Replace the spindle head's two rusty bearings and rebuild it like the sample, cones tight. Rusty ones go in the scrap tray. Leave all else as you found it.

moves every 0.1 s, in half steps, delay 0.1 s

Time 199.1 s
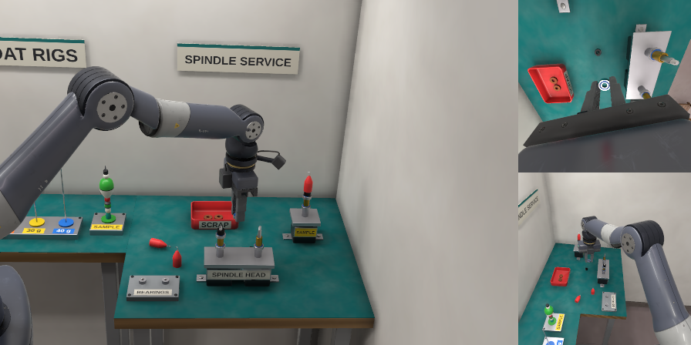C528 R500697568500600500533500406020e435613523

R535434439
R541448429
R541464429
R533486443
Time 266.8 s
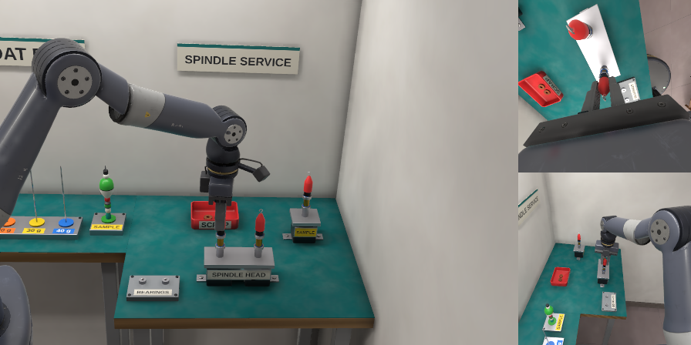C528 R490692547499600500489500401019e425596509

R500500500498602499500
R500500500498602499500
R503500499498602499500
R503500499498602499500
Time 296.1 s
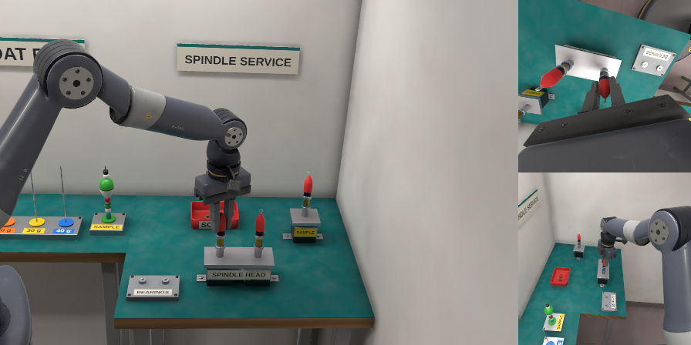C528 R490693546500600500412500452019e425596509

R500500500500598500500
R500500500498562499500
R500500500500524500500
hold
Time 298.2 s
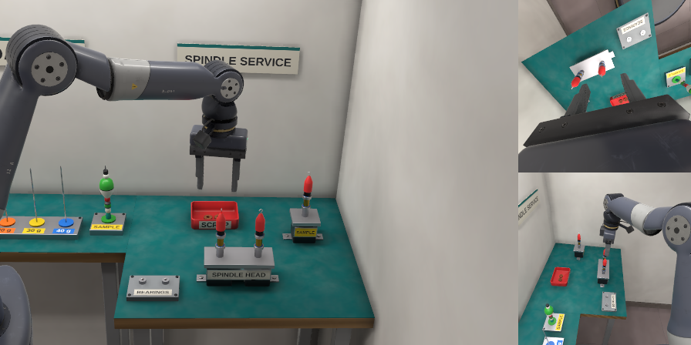C528 R487667544500600500400500503064e417589504

R467484482500468500516
R463492480499466502500
R459496475500466500516
R456496473500466500500
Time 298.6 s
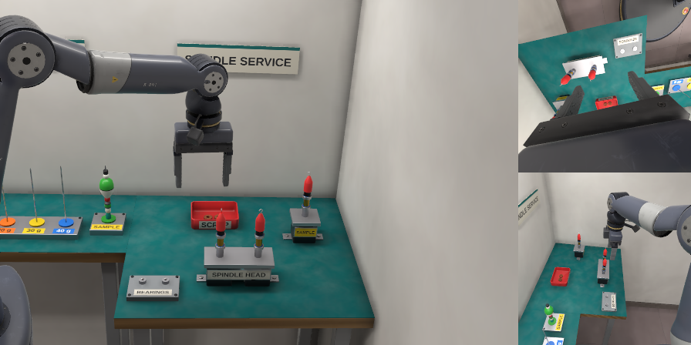C528 R479664540500600500402500478089e409585500

R453496473500466500514
R456498476502470501500
R463500477501474503504
R473500483499480502500
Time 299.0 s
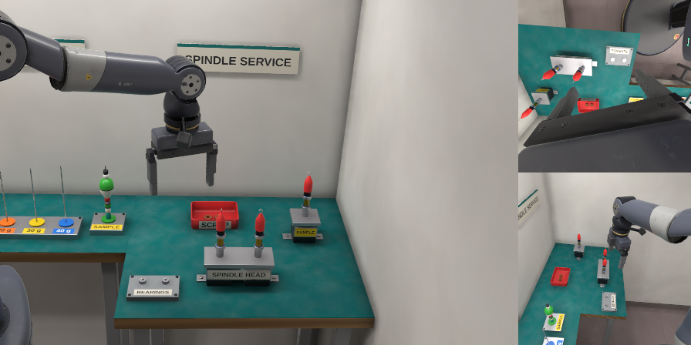C528 R469663535500600500410500455110e401581495

R485498491500488500500
R491498495
hold
hold
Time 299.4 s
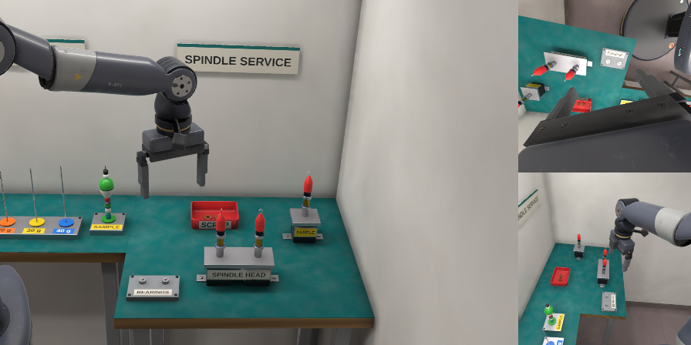C528 R466663533500600500414500449110e397580493

hold
hold
hold
hold
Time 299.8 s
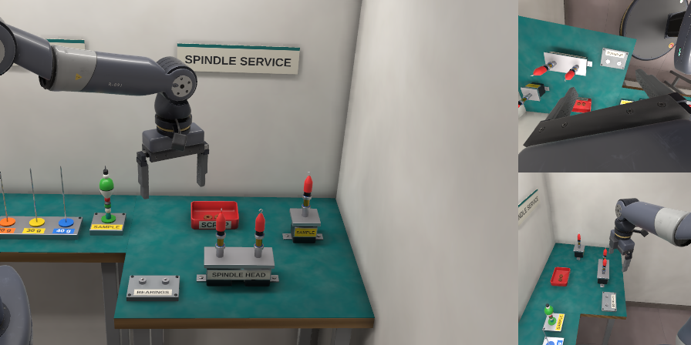C528 R466663533500600500414500449110e397580493

hold
hold
hold
hold
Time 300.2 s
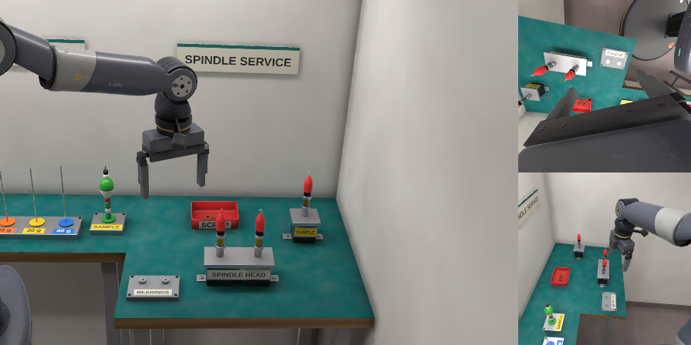C528 R466663533500600500414500449110e397580493

done
